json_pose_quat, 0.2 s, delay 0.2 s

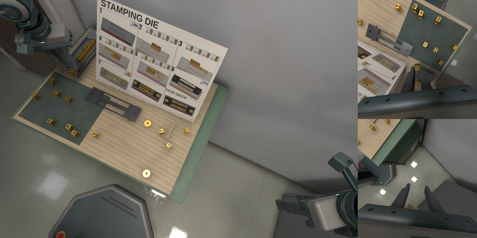R 511 -475 206, 0 1 -100, 61 -79 0, 50. L 588 310 107, 4 -7 -100, -62 78 -8, 15. Base. Camera 381 -155 717, 35 7 -94, 46 -88 10
{"right": {"position": [0.511, -0.475, 0.206], "rotation": [0.003, -0.946, -0.325, -0.003], "gripper": 0.050}, "left": {"position": [0.588, 0.310, 0.107], "rotation": [0.007, -0.328, 0.944, -0.041], "gripper": 0.015}, "base": [0.000, 0.000, 0.000]}

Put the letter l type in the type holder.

{"left": {"position": [0.660, 0.382, 0.093], "rotation": [0.001, -0.052, 0.997, -0.058], "gripper": 0.000}}
